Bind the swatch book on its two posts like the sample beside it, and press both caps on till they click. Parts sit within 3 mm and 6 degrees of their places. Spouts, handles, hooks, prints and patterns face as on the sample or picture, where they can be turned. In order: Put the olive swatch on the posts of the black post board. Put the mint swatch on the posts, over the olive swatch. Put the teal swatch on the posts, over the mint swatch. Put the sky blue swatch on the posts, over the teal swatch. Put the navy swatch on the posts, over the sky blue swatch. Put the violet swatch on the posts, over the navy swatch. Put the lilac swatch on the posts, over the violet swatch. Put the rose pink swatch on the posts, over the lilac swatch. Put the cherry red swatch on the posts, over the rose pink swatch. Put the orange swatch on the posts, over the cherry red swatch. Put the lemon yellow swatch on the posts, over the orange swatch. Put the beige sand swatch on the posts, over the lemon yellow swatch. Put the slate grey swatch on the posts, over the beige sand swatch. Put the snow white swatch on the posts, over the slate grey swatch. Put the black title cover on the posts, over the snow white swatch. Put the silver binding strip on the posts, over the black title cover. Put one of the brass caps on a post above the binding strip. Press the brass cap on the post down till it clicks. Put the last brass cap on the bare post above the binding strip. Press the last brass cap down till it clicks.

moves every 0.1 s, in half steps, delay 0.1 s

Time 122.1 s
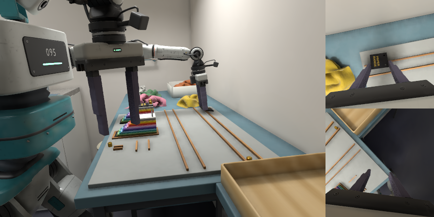C515 R474537351500600500428500431068e441468283 L547567492511599500505499400065e465493494

L464440470503474502500
L438448452505456503500
L421462438505444503500
L412476430505438503500e476458520
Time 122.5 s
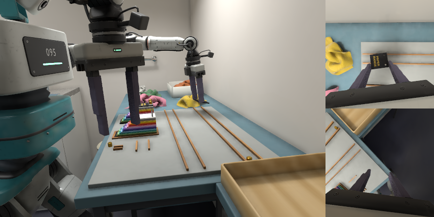C515 R474537351500600500428500431068e441468283 L537555484510599506529502404065e460484501

L409484426508434503500e485460505
L409486426509434501500e492464495
L408486425508434498500
L408486425509434496500
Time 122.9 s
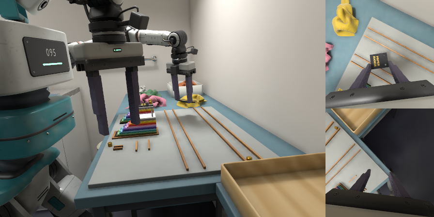C515 R474537351500600500428500431068e441468283 L518551468506599516571507430065e455475504

L409484423509434496500
L409484423510434495500
L411484424513436491500
L415484429513438491500
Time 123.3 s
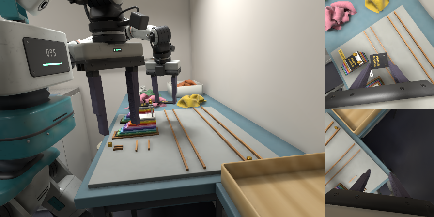C515 R474537351500600500428500431068e441468284 L497547451501597526596506474065e457468497

L429486441510450492500e511466445
L448492455506464494500
L473496476502480497500
hold
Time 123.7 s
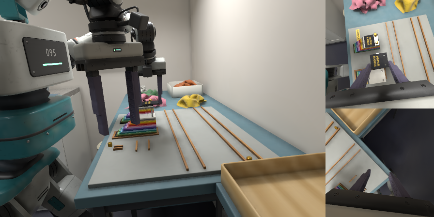C515 R474537351500600500428500431068e441468284 L484545440498595532600500508065e459461486

L499500497
hold
hold
hold
L496502483502500501500
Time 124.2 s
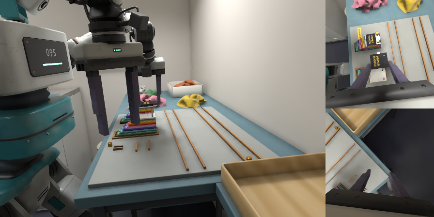C515 R474537351500600500428500431068e441468283 L483545440497595532600500509065e459460486

L494504465
L493504455
L492504452
L491504454
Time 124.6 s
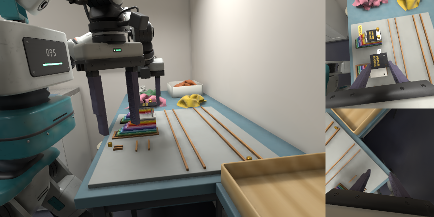C515 R474537351500600500428500431068e441468283 L482545433497594533600500509065e461460479

L493504458e506494461
L496506476e502492475
L500508493e499494490
L500514500e500498496
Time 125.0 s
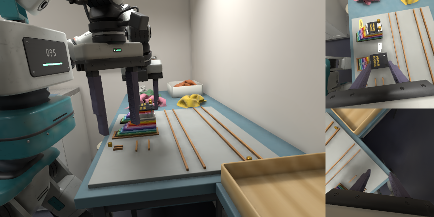C515 R474537351500600500428500431068e441468283 L481546425497594533600500509065e463460471

L499518502e500500496
L499522502e500500493
L500524500e501500491
L500516500e502500494
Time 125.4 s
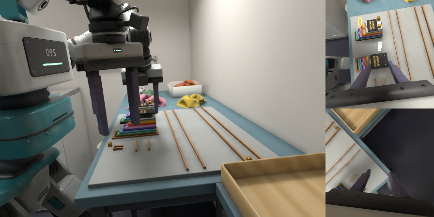C515 R474537351500600500428500431068e441468283 L481550425497594533600500509065e463459470

L500508500499500502513e500500496
L500504500
L500502500500500500500
hold
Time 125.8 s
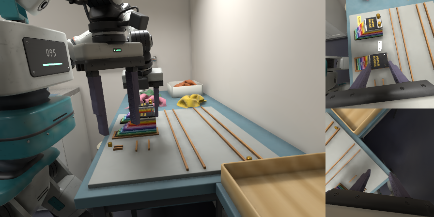C515 R474537351500600500428500431068e441468283 L481553425496594533600501509065e463459469

hold
hold
hold
hold
L500474500500500500460
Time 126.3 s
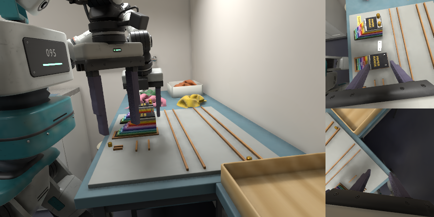C515 R474537351500600500428500431068e441468283 L481553425497594533600501509078e463459469

L501446503498502499460
L502436523491504499460
L500448545482508503500
L501496569473514502460
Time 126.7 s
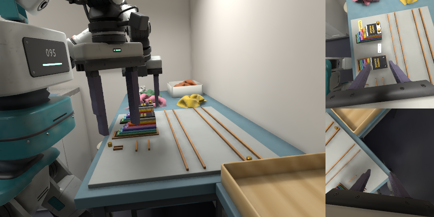C515 R474537351500600501428500431068e441468283 L481542428498596528600501506060e460455474

L502546579469516500481
L501574577471514501500
L502578565474512500500
L500570540484508499500
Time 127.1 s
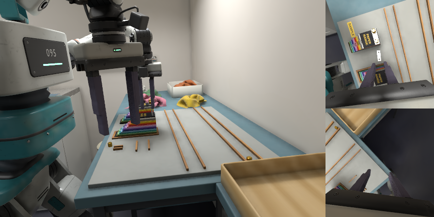C515 R474537351500600500428500431068e441468283 L481552445499600506600501495030e450464503

L500556519494504498500
L501530506
hold
L500500500
